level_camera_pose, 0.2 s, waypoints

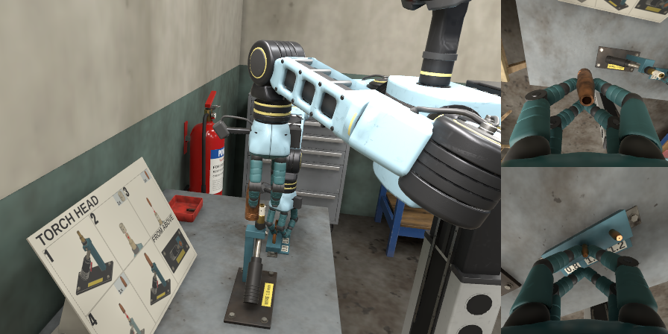R 126 566 1033, 0 100 0, 59 0 81, 3, tips 18 -9 130, 19 11 130, -19 5 129, -19 -5 128. L 42 277 622, -1 100 0, 1 0 100, 16, tips 19 17 130, 19 -15 130, -19 -5 130, -19 5 130. Base. Camera 602, 2 34 94, 100 -7 0
R531641508500600500559500581003t500500500i500500500m500500500r500500500 L510569406499600500501500600016t500500500i500500500m500500500r500500500 B500500500

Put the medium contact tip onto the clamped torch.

R531626508500600500559500581000t500518491i500472484m500478485r500523486 L510569405500600501502499600002t500471484i503541470m500540463r500460463 B501500500
